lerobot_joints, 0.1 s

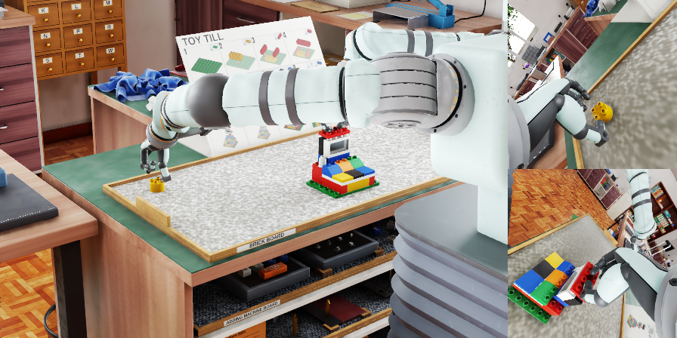R joints 72 39 -59 88 117 -75 -16, 496 -19 123, 0 0 -100, -3 100 0, 7, tips 14 25 91, 15 51 92, 6 37 56. L joints 73 54 -81 61 80 -43 50, 668 324 34, 0 0 -100, -100 -3 0, 29, tips 13 -11 91, 13 -68 91, 6 -36 62. Torso joints 256. Camera -785 1135 723, 75 -55 -37, -59 -81 1
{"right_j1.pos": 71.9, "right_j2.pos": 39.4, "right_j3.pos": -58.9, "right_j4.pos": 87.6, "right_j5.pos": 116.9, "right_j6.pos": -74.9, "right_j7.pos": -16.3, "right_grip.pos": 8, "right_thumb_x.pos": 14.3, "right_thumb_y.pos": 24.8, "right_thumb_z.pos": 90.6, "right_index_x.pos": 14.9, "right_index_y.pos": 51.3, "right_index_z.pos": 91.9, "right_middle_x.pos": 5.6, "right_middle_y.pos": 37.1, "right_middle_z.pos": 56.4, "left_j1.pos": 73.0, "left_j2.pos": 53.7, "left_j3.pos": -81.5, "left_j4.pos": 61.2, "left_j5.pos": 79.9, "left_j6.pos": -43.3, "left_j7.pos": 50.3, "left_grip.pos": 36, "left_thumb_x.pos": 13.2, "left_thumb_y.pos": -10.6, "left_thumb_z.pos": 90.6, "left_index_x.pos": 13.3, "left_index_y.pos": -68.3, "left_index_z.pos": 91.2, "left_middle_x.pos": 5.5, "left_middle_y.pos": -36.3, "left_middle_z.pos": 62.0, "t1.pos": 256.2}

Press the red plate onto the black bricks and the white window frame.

{"right_j1.pos": 71.8, "right_j2.pos": 39.6, "right_j3.pos": -58.8, "right_j4.pos": 87.6, "right_j5.pos": 116.9, "right_j6.pos": -75.0, "right_j7.pos": -16.4, "right_grip.pos": 0, "right_thumb_x.pos": 14.5, "right_thumb_y.pos": 27.9, "right_thumb_z.pos": 89.5, "right_index_x.pos": 15.9, "right_index_y.pos": 47.9, "right_index_z.pos": 90.0, "right_middle_x.pos": 5.6, "right_middle_y.pos": 37.2, "right_middle_z.pos": 56.6, "left_j1.pos": 73.0, "left_j2.pos": 53.7, "left_j3.pos": -81.5, "left_j4.pos": 61.3, "left_j5.pos": 79.9, "left_j6.pos": -43.3, "left_j7.pos": 50.3, "left_grip.pos": 36, "left_thumb_x.pos": 13.2, "left_thumb_y.pos": -10.9, "left_thumb_z.pos": 90.3, "left_index_x.pos": 13.3, "left_index_y.pos": -67.9, "left_index_z.pos": 91.3, "left_middle_x.pos": 5.5, "left_middle_y.pos": -36.1, "left_middle_z.pos": 61.3, "t1.pos": 256.2}
